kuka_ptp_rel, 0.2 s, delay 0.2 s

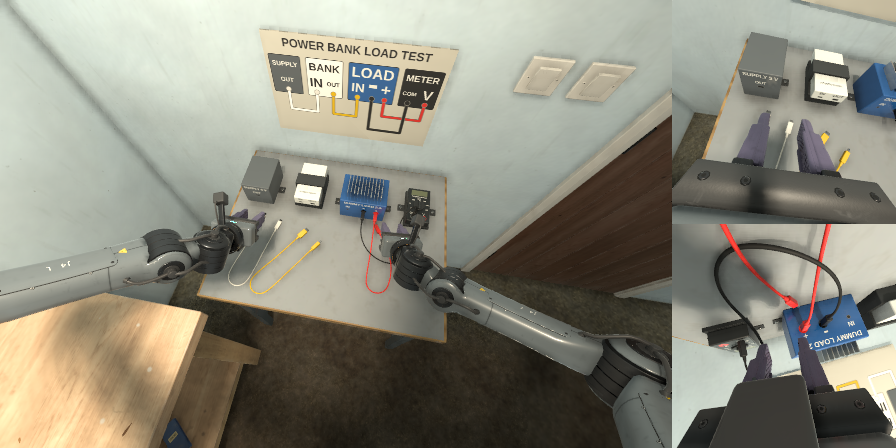R joints 40 41 -78 98 7 -53 -98, 589 -157 87, 79 4 -61, 4 99 12, 36. L joints 81 52 -117 106 -9 -40 -74, 595 221 149, 75 -14 -65, -19 -98 0, 36. Torso joints 576. Base. Head 0 62. Camera 224 0 808, 47 0 -88, 0 -100 0

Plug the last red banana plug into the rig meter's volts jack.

R: PTP_REL {A1 0.38, A2 -0.23, A3 -0.58, A4 -0.63, A5 -0.51, A6 0.94, A7 -1.15}
